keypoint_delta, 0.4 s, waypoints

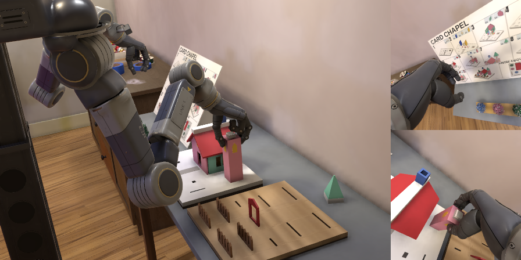R 51 511 1128, 0 100 -1, 93 0 36, 36, tips 15 21 124, 24 72 125, 6 72 125, -10 43 56, -22 42 51. L -246 412 1600, 0 100 0, -70 0 -71, 28, tips 15 -25 124, 24 -68 125, 6 -68 125, -10 -40 66, -21 -39 59. Base. Camera 635, -4 39 92, 100 9 0

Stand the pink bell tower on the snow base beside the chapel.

R500504500514499505486499495t502508499i500496499m500497499r500500500l500500500 L500500500503500503497500497t500499500i500501500m500501500r500500500l500500500 B500500500
